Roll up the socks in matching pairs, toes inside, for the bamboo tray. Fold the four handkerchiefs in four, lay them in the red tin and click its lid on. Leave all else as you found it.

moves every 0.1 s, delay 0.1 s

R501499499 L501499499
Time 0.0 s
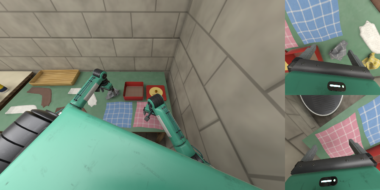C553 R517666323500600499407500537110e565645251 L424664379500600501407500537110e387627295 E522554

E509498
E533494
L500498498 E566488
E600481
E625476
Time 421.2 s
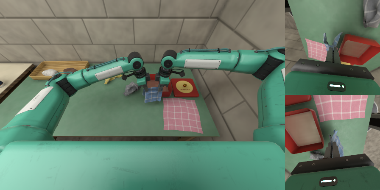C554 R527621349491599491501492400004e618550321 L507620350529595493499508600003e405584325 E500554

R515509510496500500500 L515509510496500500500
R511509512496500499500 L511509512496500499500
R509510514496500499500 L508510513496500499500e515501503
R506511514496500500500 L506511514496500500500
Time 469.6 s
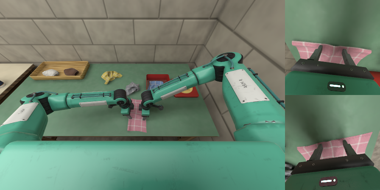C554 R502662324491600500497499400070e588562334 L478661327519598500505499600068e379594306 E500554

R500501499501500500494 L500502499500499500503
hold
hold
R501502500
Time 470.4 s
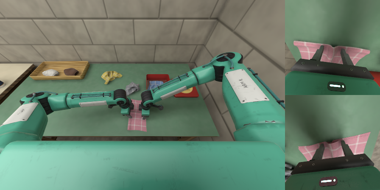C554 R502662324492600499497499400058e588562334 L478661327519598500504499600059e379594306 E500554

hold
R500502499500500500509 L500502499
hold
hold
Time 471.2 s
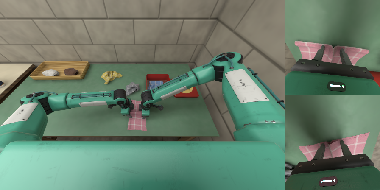C554 R502662324492600500497500400052e587562334 L478661327520598500505499600053e379595306 E500554

L500502499
hold
hold
L500503499
hold
hold
L500502499
hold
hold
L500503499
hold
L500502499
hold
hold
L500503499
hold
hold
L500502499
hold
hold
L500503499
hold
hold
L500502499
hold
hold
L500503499
hold
hold
L500502499
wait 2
L500503499
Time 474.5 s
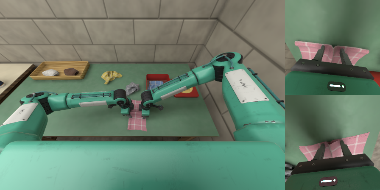C554 R502662324492600500497500400052e587562334 L478661327520598500505499600053e379595306 E500554

hold
hold
L500502499
hold
L500503499
hold
hold
L500502499
hold
hold
L500503499
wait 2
R501503500500500501494 L500502499500500501494
hold
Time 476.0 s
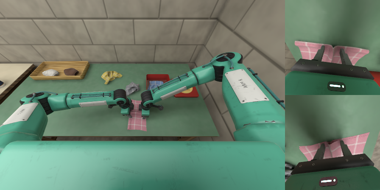C554 R502662324492600500497500400051e587562334 L478661327520598500505499600051e379595306 E500554

R501502500501500500497 L500503499500500500497
hold
R500502499500500500496 L500503499500500500496
L500502499
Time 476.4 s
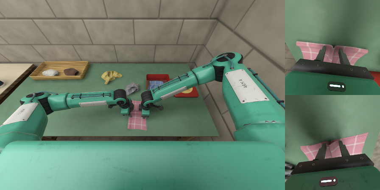C554 R502662324491600500497500400040e588562334 L478661327519598500505499600040e379595306 E500554

hold
hold
R501502499501500500494 L500503499500500500494
hold
L500502499500500500497
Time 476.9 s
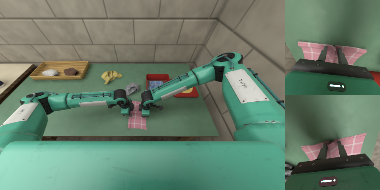C554 R502662324491600500497500400034e588562334 L478661327519598500505499600035e379595306 E500554

hold
hold
L500503499
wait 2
L500502499500500500503
hold
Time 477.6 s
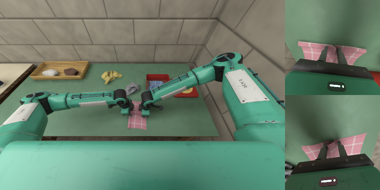C554 R502662324491600500497500400034e588562334 L478661327519598500505499600032e379595306 E500554

L500503499500500500497
hold
L500502499
hold
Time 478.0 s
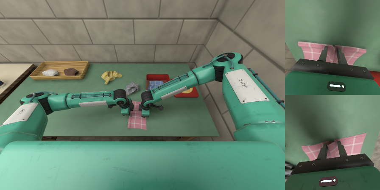C554 R502662324491600500497500400034e588562334 L478661327520598500505499600032e379595306 E500554

hold
L500503499
hold
L500502499500500501503
hold
L500503499
L500503499500500500497
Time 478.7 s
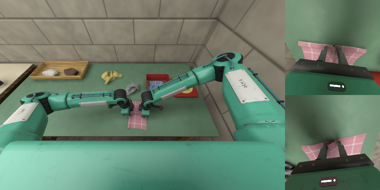C554 R502662324491600500497500400034e588562334 L478661327519598500505499600035e379595306 E500554

hold
L500502499
hold
hold
L500503499
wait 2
L500502499
hold
L500503499500500500503
hold
